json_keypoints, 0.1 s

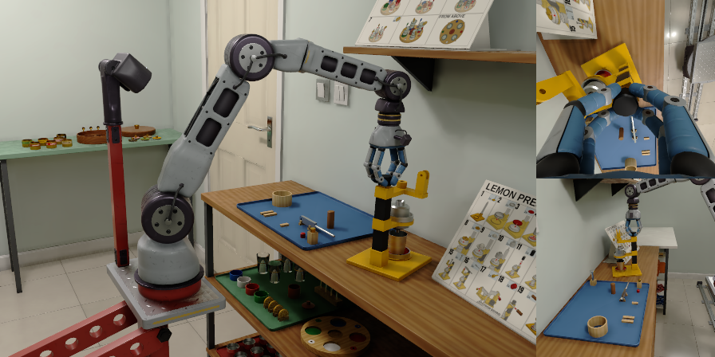R 854 -170 1081, 0 0 -100, -99 13 0, 10, tips 19 -13 146, 18 12 145, -18 13 145, -18 -13 146. Base. Camera -102 -1180 1449, 49 83 -26, 86 -50 1
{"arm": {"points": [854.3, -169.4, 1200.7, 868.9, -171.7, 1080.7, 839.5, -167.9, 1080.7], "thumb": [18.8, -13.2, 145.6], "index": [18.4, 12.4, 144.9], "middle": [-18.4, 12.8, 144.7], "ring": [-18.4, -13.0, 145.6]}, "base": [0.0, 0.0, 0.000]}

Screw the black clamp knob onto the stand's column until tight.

{"arm": {"points": [854.3, -169.4, 1201.7, 864.1, -170.9, 1081.7, 844.2, -168.7, 1081.7], "thumb": [18.8, -11.2, 144.6], "index": [18.4, 9.4, 143.9], "middle": [-18.4, 9.8, 143.7], "ring": [-18.4, -9.0, 144.5]}}
